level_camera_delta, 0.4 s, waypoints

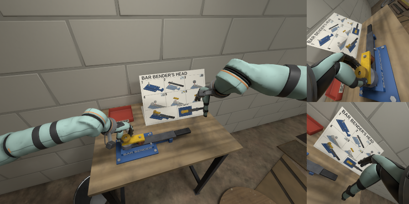R 196 305 369, 0 100 0, -1 0 100, 81, tips 13 -10 103, 18 89 104, 3 90 105. L -124 451 319, 0 100 0, -61 -1 -79, 34, tips 13 -17 104, 18 -63 105, 3 -64 105. Base. Camera 548, 0 61 79, 100 0 0

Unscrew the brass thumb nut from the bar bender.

R500500500500500500500 L499500500501402500485t501490498i500508499m500506499 B501500500
